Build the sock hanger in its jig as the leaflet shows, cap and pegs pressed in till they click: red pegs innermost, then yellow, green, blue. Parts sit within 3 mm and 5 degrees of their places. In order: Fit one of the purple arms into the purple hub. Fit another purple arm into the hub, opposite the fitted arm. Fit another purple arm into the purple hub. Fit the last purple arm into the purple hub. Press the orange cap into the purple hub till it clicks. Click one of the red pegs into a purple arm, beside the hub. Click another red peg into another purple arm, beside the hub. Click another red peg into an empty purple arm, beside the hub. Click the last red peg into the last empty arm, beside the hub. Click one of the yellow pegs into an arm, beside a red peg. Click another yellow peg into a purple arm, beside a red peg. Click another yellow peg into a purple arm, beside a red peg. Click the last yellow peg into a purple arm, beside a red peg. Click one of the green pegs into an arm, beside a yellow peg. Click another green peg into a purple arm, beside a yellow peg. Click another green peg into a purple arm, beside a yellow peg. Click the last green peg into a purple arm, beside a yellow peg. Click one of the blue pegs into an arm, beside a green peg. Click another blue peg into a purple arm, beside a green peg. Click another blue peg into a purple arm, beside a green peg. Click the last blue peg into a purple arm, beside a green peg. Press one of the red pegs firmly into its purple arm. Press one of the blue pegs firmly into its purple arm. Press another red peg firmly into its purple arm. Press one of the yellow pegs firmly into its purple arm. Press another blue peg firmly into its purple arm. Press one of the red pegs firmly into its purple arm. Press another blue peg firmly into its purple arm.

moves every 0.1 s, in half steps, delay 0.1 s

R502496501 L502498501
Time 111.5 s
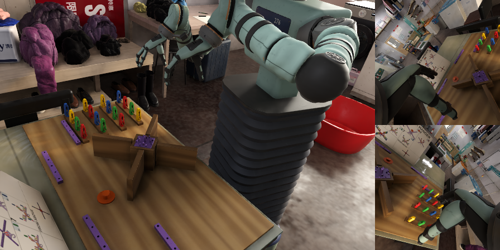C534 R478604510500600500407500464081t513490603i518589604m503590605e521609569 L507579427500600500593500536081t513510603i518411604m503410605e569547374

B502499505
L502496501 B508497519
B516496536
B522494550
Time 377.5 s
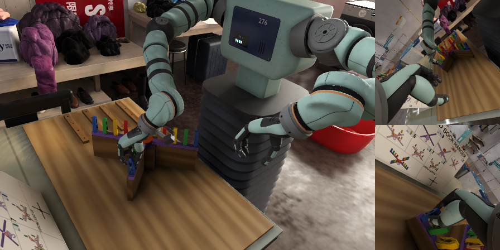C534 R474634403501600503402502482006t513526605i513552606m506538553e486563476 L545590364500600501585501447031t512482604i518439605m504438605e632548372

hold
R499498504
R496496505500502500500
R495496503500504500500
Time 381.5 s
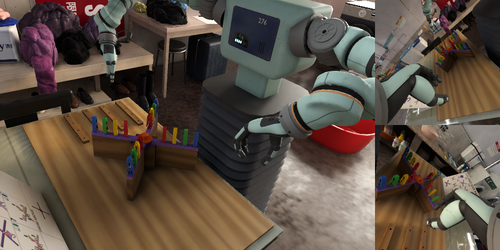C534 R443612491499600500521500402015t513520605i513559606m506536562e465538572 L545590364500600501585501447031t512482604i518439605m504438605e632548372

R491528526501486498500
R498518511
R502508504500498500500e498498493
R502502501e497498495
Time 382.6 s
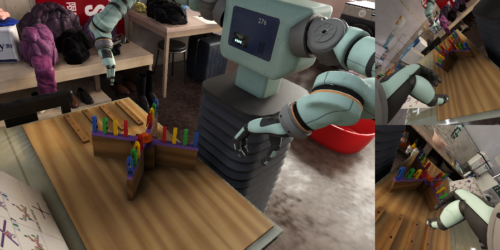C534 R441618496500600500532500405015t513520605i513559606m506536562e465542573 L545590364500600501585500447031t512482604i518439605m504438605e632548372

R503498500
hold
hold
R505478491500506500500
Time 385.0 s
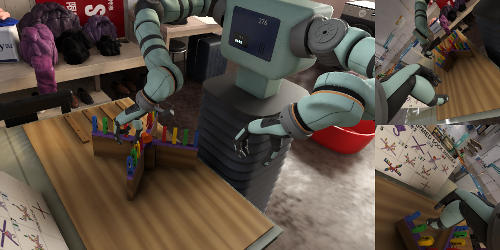C534 R472621406500600500402500483015t513520605i513559606m506536562e477550481 L545590364500600501585501447031t512482604i518439605m504438605e632548372

R508526491499510502500
R502514501
R500506506
R502504504
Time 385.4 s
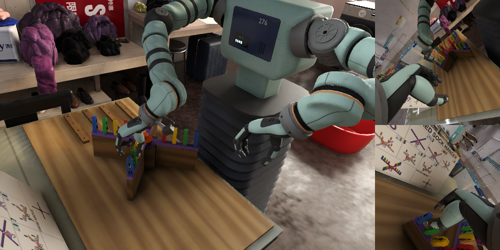C534 R473626403500600500401500490015t513520605i513559606m506536562e485556475 L545590364500600501585501447031t512482604i518439605m504438605e632548372

hold
hold
hold
hold
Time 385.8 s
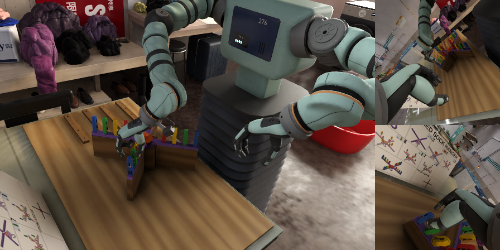C534 R473627403499600500401499489015t513520605i513559606m506536562e485556475 L545590364500600501585501447031t512482604i518439605m504438605e632548372

hold
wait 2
R500496506
hold
hold
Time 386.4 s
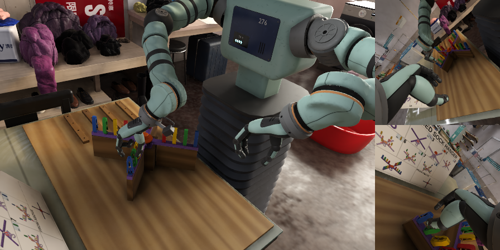C534 R473627403499600500401499490015t513520605i513559606m506536562e485556475 L545590364500600501585501447031t512482604i518439605m504438605e632548372

hold
R498504506500502500500
R496512507
R498518506500502500500
R499522504t500504500i500495500
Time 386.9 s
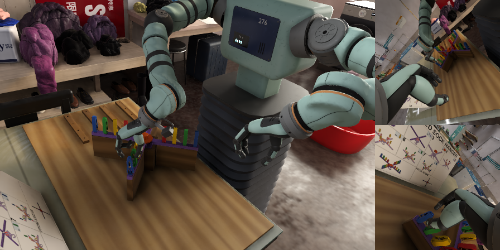C534 R473628404500600500400500490015t513520605i513559606m506536562e485557475 L545590364500600501585501447031t512482604i518439605m504438605e632548372

R500518503t500507500i500493500
R500512503i500493500
R502506504t500506500i501493500
Rt500501499
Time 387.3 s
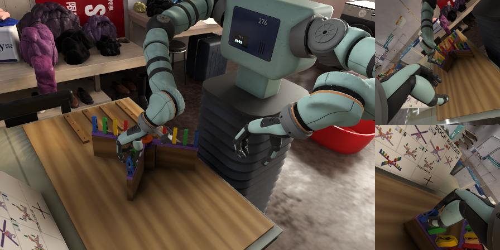C534 R473633403500600500400500491007t513525605i513553606m506536562e487561475 L545590364500600501585501447031t512482604i518439605m504438605e632548372

Rt500505498i501494498
R500500503t500510497i501490496m500500498
Rt501513496i502489495m500500497
Ri502490496
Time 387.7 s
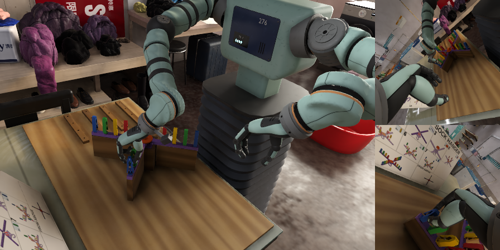C534 R473633404499600500400500491006t513525605i513551606m506537562e487561475 L545590364500600501585501447031t512482604i518439605m504438605e632548372

R502498504498502499500t501511497m500500497
R502498504498510499500t501510497i501491497
R502498504500520500500t501509498m500500497
R502498504502528501500t501508498i501492498
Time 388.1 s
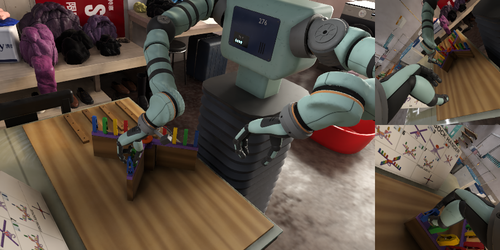C534 R473633404500600500400500495005t513526604i514551605m506537558e487561475 L545590364500600501585501447031t512482604i518439605m504438605e632548372

R502498504500530500500m500500497
R502498504500524500500i501493498
R502498504500516500500t502508498
R499498504499508502500m500501499
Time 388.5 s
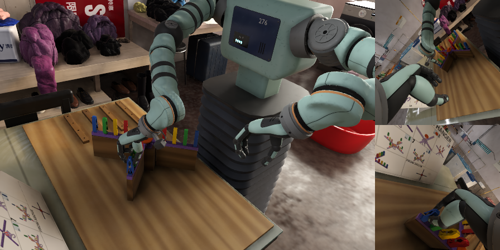C534 R473633404500600500401500515005t512526604i514551605m506537555e494564471 L545590364500600501585501447031t512482604i518439605m504438605e632548372

hold
R500498506500502500500
hold
R500498503500500500500
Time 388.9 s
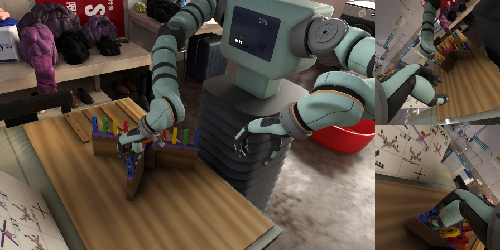C534 R473633404500600500402500519006t512526604i514551605m506538554e495564470 L545590364500600501585501447031t512482604i518439605m504438605e632548372

hold
hold
hold
R499498504
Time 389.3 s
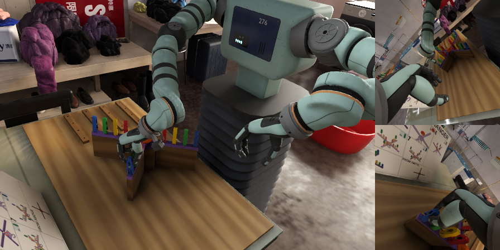C534 R473633404500600500402500519006t512526604i514551605m506538554e496564470 L545590364500600501585501447031t512482604i518439605m504438605e632548372

hold
R499498504500502500500
Rt503508498
hold
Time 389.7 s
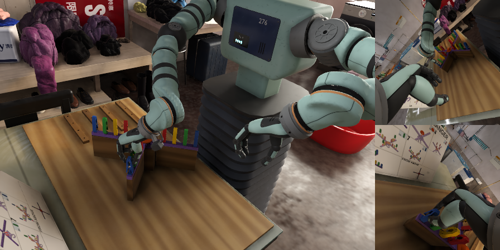C534 R473633404500600500402500520006t513526604i514551605m506538554e496564470 L545590364500600501585501447031t512482604i518439605m504438605e632548372

hold
R499496504
hold
hold
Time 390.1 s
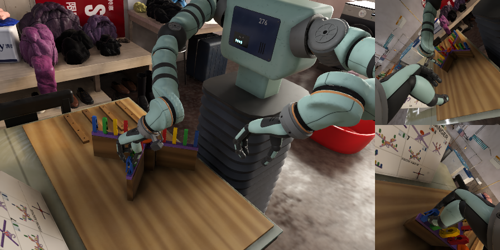C534 R472633404500600500402500520006t513526605i514551605m506538554e496564470 L545590364500600501585501447031t512482604i518439605m504438605e632548372

Rt502506499i500495499
Rt501502500i500498500
Rt500499500i500501500
Rt500499500
Rt500498500i500502500
Rt500498500i500502500
Rt500495500i500506500m500500501
Rt500496500m500498503
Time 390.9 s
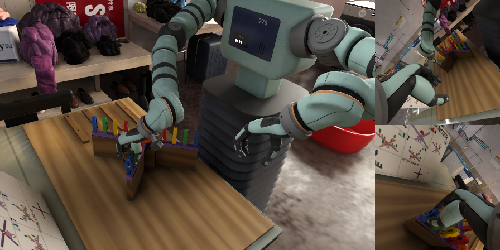C534 R472633404500600500402500520010t513523605i513553606m506538554e496564470 L545590364500600501585501447031t512482604i518439605m504438605e632548372

Rt500498500m500500505
Rm499500505
Rm499500505
R499496504
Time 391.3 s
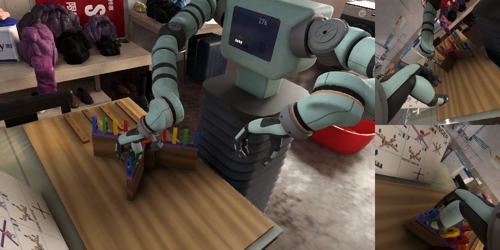C534 R472633404500600500402500520016t513520605i513559606m506537558e496564470 L545590364500600501585501447031t512482604i518439605m504438605e632548372

R499492504m500500502
R502480504m500500501
R503466505500498500500i499500500m500500501
R507460517500484500500e456460517
